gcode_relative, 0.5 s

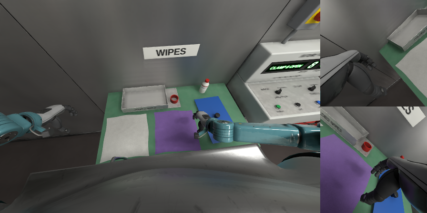R 305 -247 91, 1 0 -100, 100 -8 1, 66, tips 15 5 125, 24 85 126, 6 86 125. L 339 370 218, 0 1 -100, -100 3 0, 65, tips 15 -5 125, 24 -85 126, 6 -86 125. Base. Head -7 58. Camera 94 -8 667, 52 -6 -85, -12 -99 0

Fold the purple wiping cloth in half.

T1 G91 G1 X-0.6 Y0.2 Z-6.2 A0.0 B0.0 C0.0 S47.1
T1 M100 (thumb) 0.0 7.3 0.1
T1 M100 (index) 0.0 -3.3 0.0
T1 M100 (middle) 0.5 -4.3 -0.5
T2 G91 G1 X1.5 Y-71.7 Z-31.6 A-0.2 B0.0 C-0.7 S47.0
T2 M100 (thumb) 0.0 -7.3 0.1
T2 M100 (index) 0.0 3.3 0.0
T2 M100 (middle) -0.1 4.3 -0.4
